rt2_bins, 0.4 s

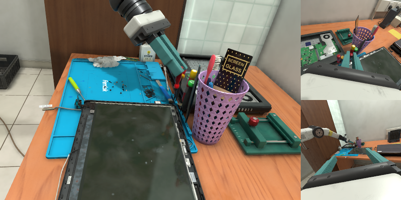R 562 -23 256, 30 95 -7, 95 -30 1, 110. L 803 686 120, 78 11 -61, 14 -99 0, 11. Camera 1042 243 343, -48 69 -54, 77 62 12

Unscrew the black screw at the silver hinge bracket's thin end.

0 128 128 128 128 128 128 0 128 128 121 127 126 136 255
